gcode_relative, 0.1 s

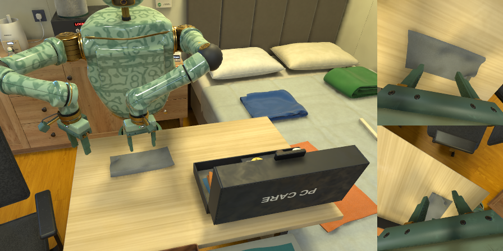R 491 -209 167, -2 3 -100, -73 -68 -1, 57. L 424 -1 82, 1 -1 -100, 14 -99 1, 77. Base. Camera 1301 -11 811, -79 17 -59, 21 98 0

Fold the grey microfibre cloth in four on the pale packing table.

T1 G91 G1 X2.5 Y-2.0 Z2.4 A-0.3 B-0.4 C0.4 S59.8
T2 G91 G1 X0.3 Y-1.7 Z0.5 A0.2 B0.0 C-1.7 S79.9
